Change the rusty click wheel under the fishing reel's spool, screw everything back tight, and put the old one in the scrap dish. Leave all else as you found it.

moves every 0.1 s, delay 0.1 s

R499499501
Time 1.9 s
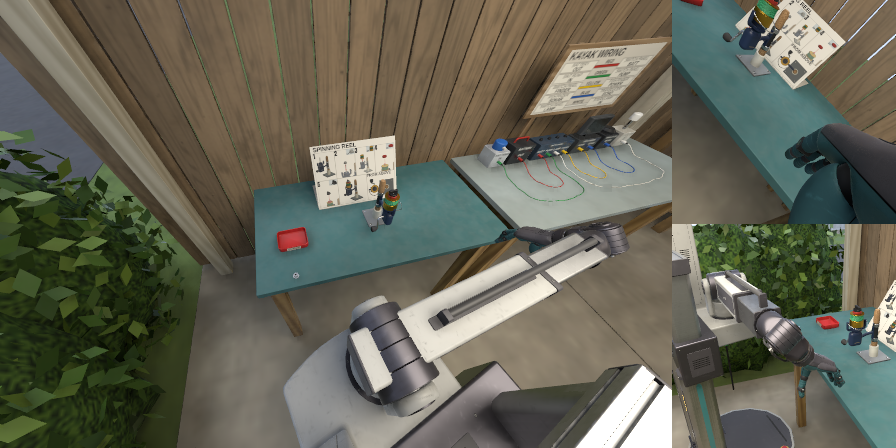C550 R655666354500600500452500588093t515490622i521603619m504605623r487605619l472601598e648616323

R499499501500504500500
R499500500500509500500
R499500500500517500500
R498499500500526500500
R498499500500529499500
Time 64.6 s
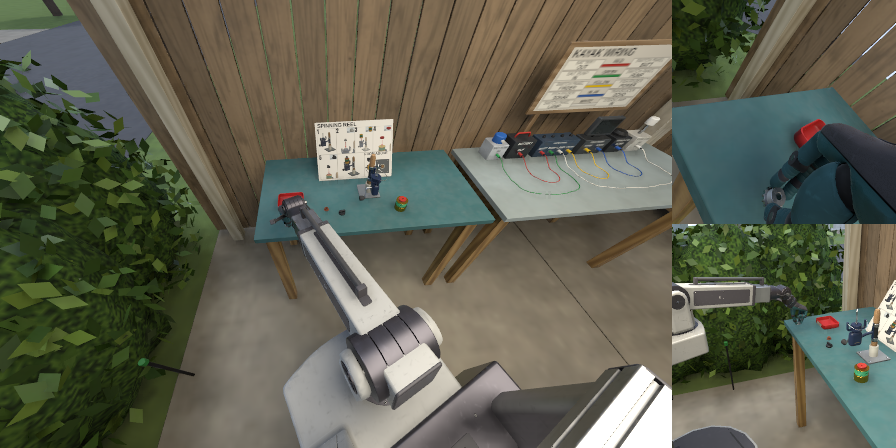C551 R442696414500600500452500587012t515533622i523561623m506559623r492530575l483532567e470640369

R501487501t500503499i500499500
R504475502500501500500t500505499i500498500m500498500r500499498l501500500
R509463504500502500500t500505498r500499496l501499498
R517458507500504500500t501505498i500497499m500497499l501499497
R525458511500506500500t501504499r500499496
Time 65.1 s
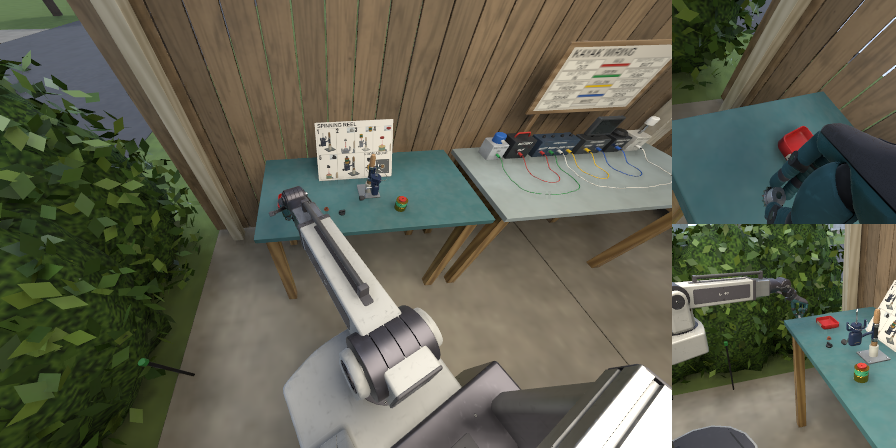C551 R445683415500600500453500589011t515534622i524561623m506559623r492530574l483531566e472632369

R529460513500507500500t500503499m500498499
R532462514499507499500t501507498i499496500m500496499r500500497l500500499
R533463515499507499500t501512496i499495499m500495498r500499496l501500497
R533463515500507500500i499494499r500499496l501500497
R534464515500508500500t501510497i499495499r500499496l501500496
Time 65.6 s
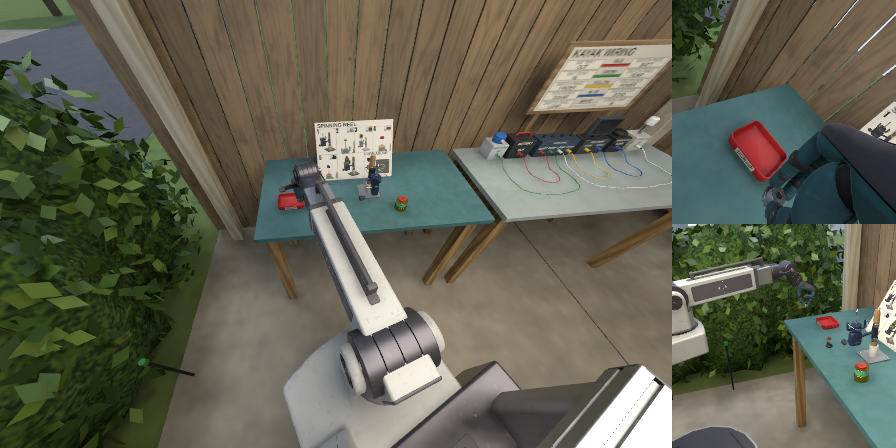C551 R462661421500600500465500594009t515535622i524560622m506559623r492529570l483531562e482614373

R534464515500508499500t501507497i499496499m500496498r500499496
R535467516500507499500t500505498i500498499m500497499r500500497
R538471517500507500500t500504499m500498500r499501498l501500501
R541475518500508500500t500503500i500499500m500499500r499501501l500500503
R543480519500508499500t500502499r499501503l500500505
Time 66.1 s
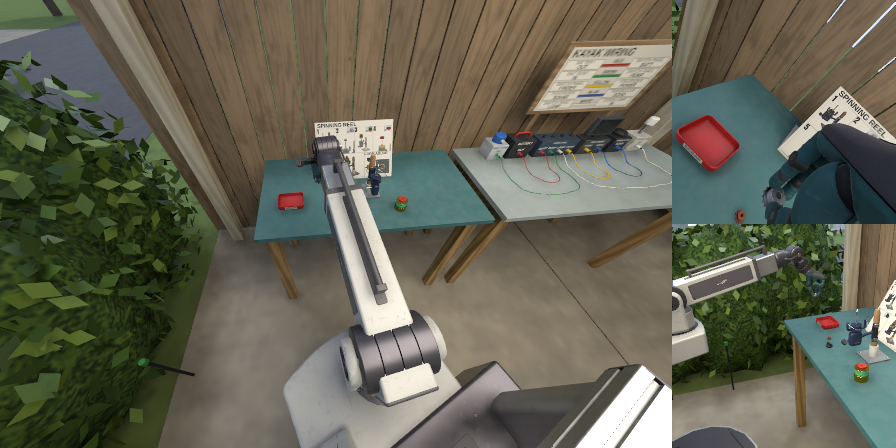C551 R482643429499600500479500598010t515534622i524560622m506559623r492529567l483531559e495598378

R545486519500508499500t501502499i499500500m500499499r500501504l500501505
R547491520500508500500r500501504l500501505
R547496521500508500500r500501503l500501504
R547499521500507499500i500499500l500500504
R548500520500507499500t500504499i500498500l501500502
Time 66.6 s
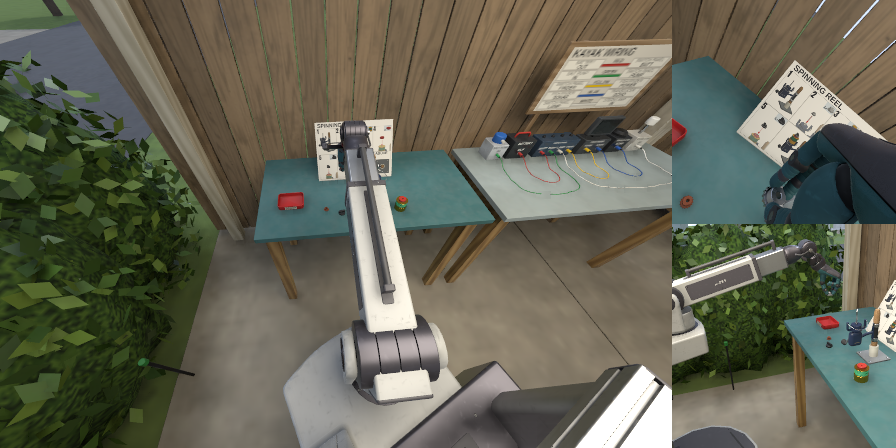C551 R507637439499600500494500600011t515534622i523561623m506559623r492531573l482531565e512592387

R548500520500508499500r500499499l501500500
R547500521501508499500r500499498l501500499
R547500521501507499500
R544501519500506499500
R538501517500506499500t500503499
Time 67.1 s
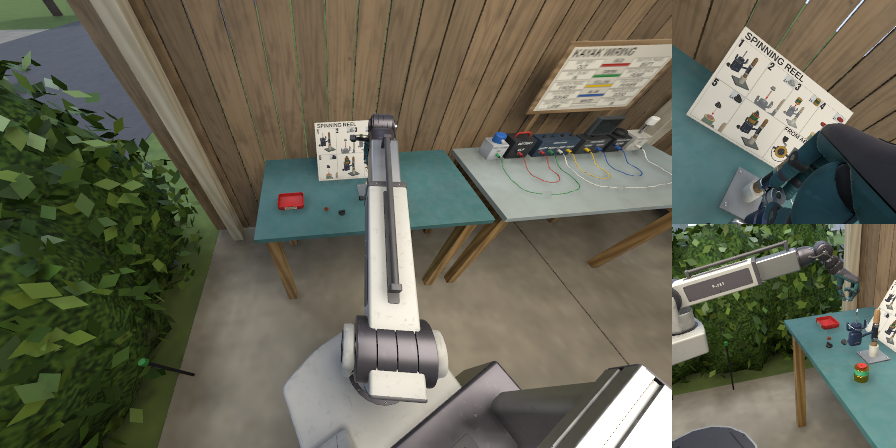C551 R533637450500600500507500600011t515534622i524561623m506559623r492530573l483531565e530592396

R528504513500505499500
R516507507
R507507503501501500500
Ri500499500
Rl500501501
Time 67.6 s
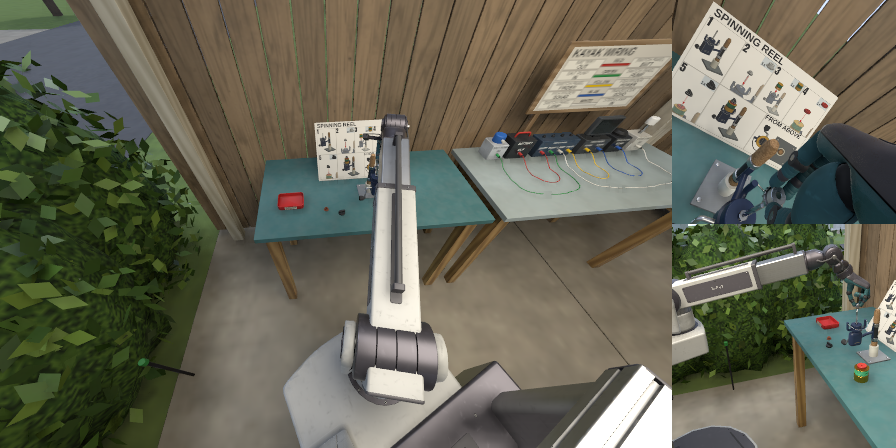C551 R544640454500600500513500599011t515534622i524561622m506559623r492530573l483531565e540593402

R499501501t501502500
Rr499500500
hold
Rt500502499l501500501
R498499500m500499500r500500501l501500502
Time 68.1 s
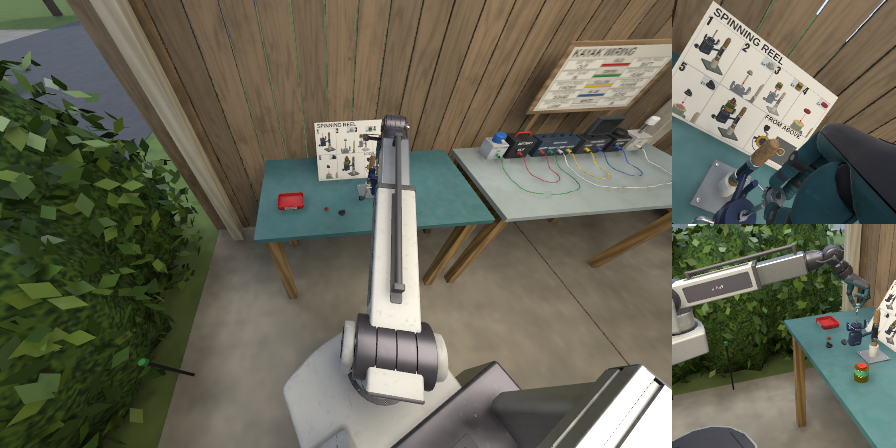C551 R544640454500600500513500599011t515534622i524561623m506559623r491530573l482532566e540594401

hold
R499500501
Rr500501500
Rt500501500r500501500l500501501
Rr500500501
R500503500l500500501
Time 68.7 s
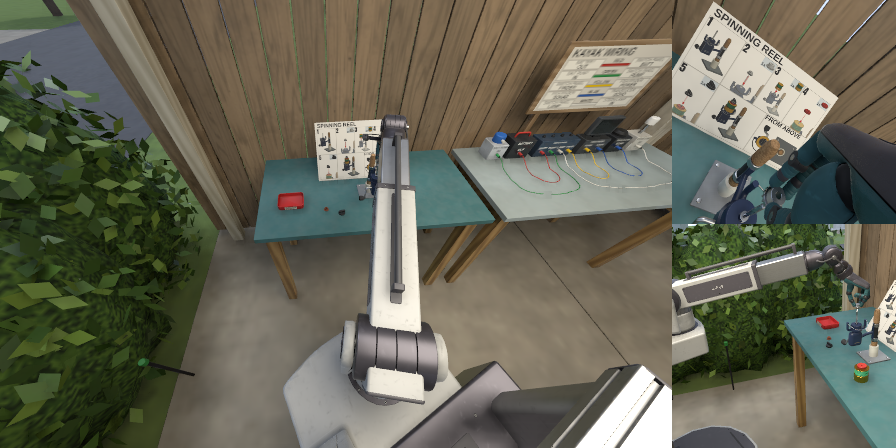C551 R544640454500600500513500599011t515534622i524561623m506559623r492531575l482532567e540594401

R501505500l501500501
R501505500l501500501
R500505500
R499505500
R499504501
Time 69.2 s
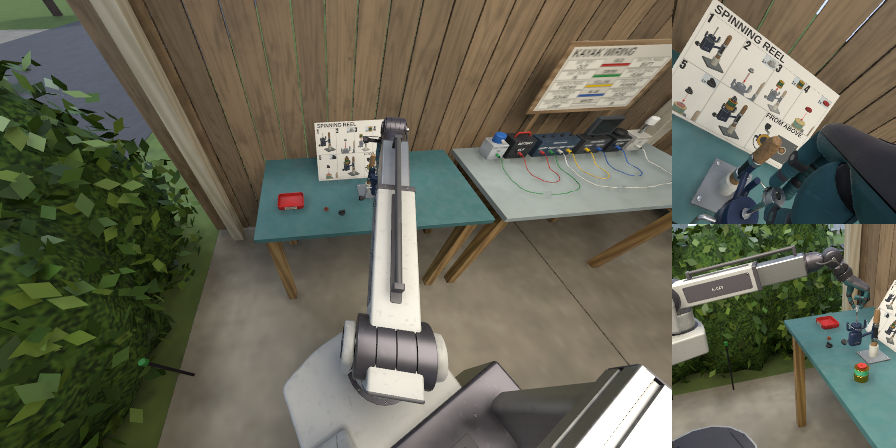C551 R544642454500600500513500599012t515533622i524560622m506559623r492530576l482532568e540596401

hold
hold
hold
R499508500
R499516500
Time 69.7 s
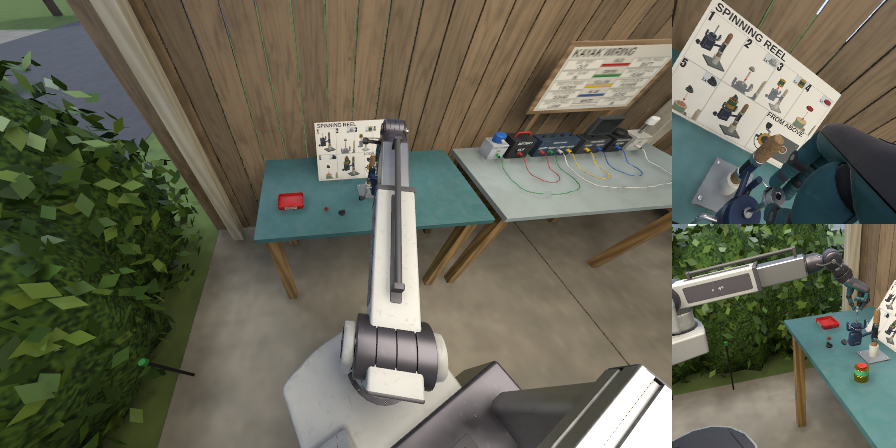C551 R544643454500600500513500599012t515533622i524560622m506559623r492530576l482532568e540597401

R500520501
R500520501
R499518500
R499516500
R500513501
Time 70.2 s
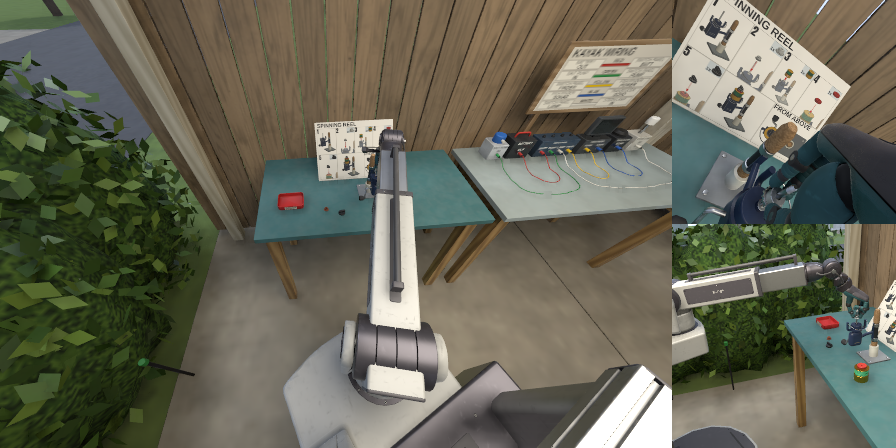C551 R544653454500600500513500599012t515533622i524560622m506559623r492530576l482532568e540605401

R500510501
R499506500
R499502500
hold
hold
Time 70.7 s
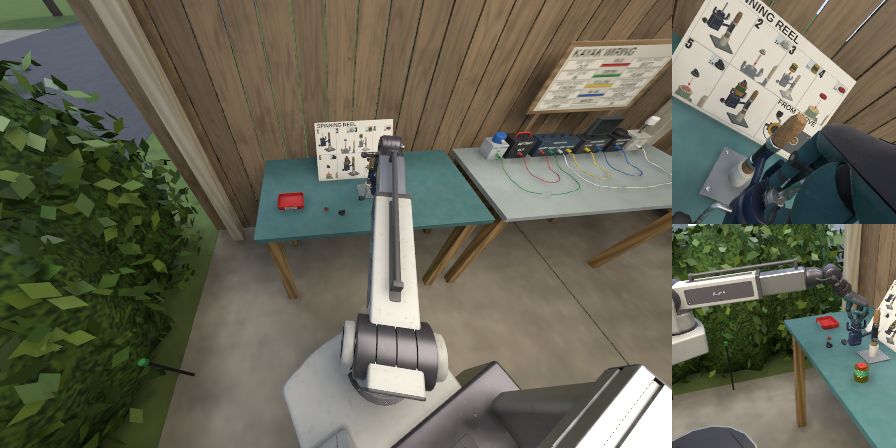C551 R544657454500600500513500599012t515533622i524560622m506559623r492530576l482532568e540609401

R499500501t500501500i499500500
Rt500501500i500501500m500501500
Rt500499500
R500498500
R500491500t500498500i500501500m500501500
R499482501t500498500i500502500m500502500
R499473501t500495500i500505500m500506500
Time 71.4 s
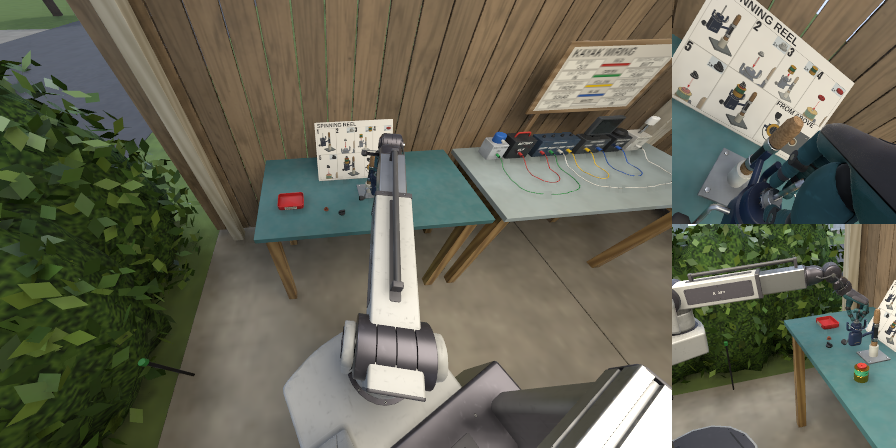C551 R544654454500600500513500599015t515531622i524562623m506560623r492530576l482532568e540607401

R500468500t500494500i500507500m500508500r500500501l500500501
R500473500t500496500i500505500r500501501l500501502
R499482501
R499491501
hold
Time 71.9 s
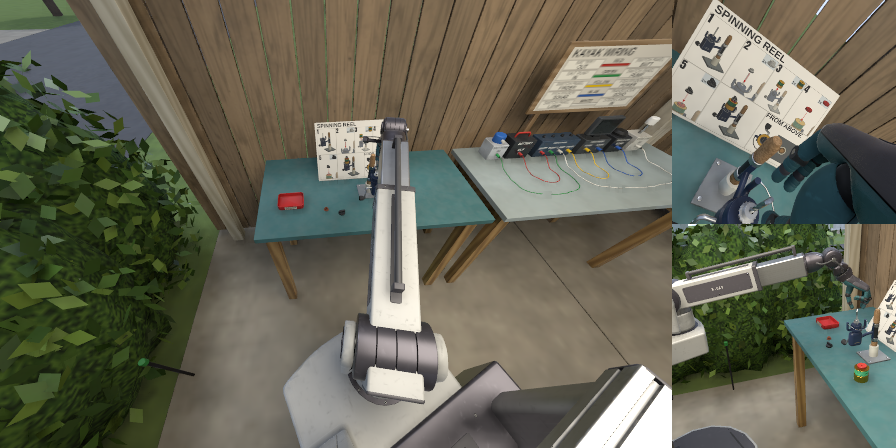C551 R544641454500600500513500599027t515526622i524568623m506569623r492531578l482532570e540596401

hold
Rt500501500
R500500501t500500499i500501500m500501500
R505495500500501500500t500496500i500504500m500504500
R512491498500502500500t500492500i500508500m500508500
R525493495500504500500t500490500i500510500m500510500
R538499492500505500500t500489500i500511500m500511500
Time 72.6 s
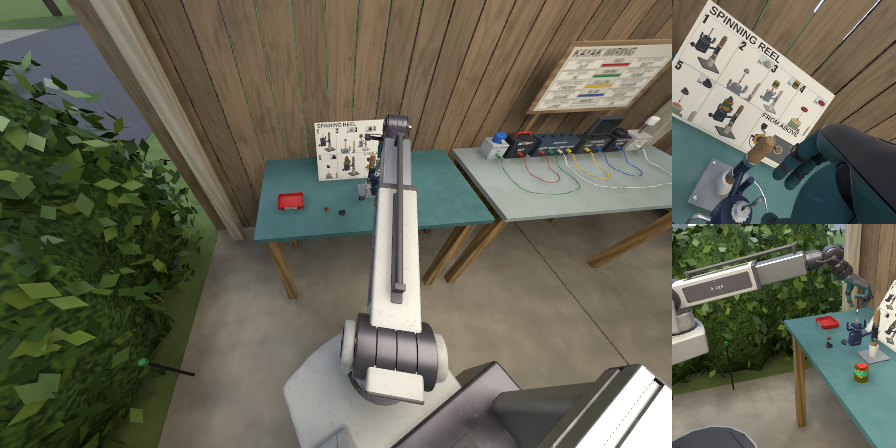C551 R547639453500600500514500599035t515523622i524573623m506573623r492532578l482532570e542593401

R543507491499506500500t500489500i500511500m500511500
R542517492499506499500t500489500i500510500m500510500
R534530494500505499500
R525540495500505500500
R520546496500504500500
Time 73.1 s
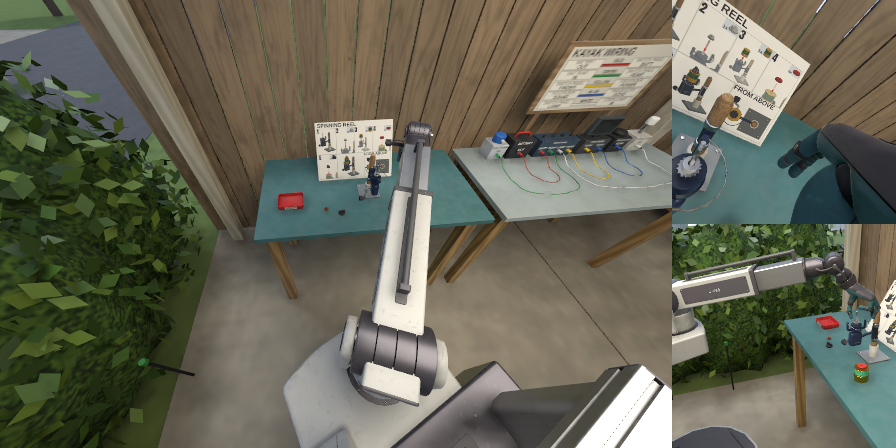C551 R568646448500600500524500597067t515507622i524589623m506589623r492532578l482532570e557599397

R519547497500504499500
R516548497500504499500
R513547498
R508543499500502499500
R504536499
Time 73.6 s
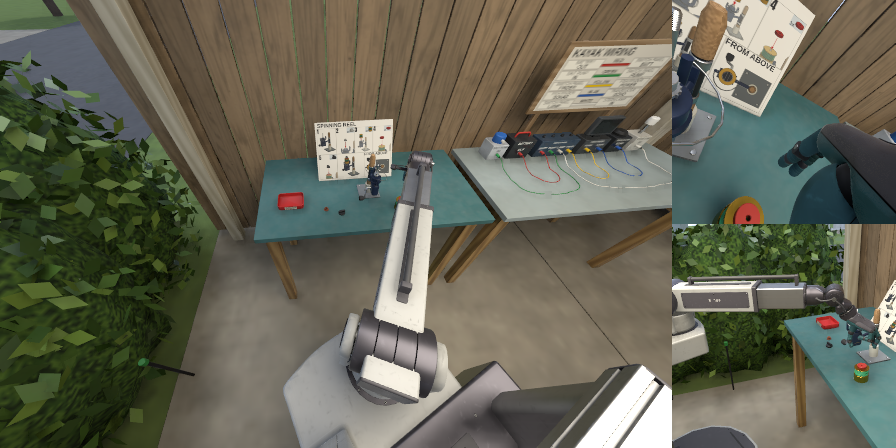C551 R578671446500600500531500595069t515506622i524590623m506590623r492532578l482532570e564620395

R502526500
R500517500500500500500
R499508500
hold
hold
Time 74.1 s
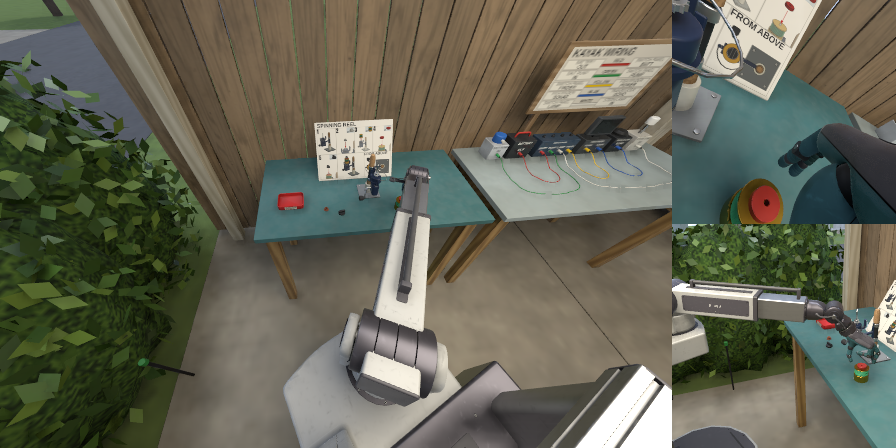C551 R579684446500600500532500595069t515506622i524590623m506590623r492532578l482532570e565631395

R500507501
R500515502
R500517502
R499516501
R499514500
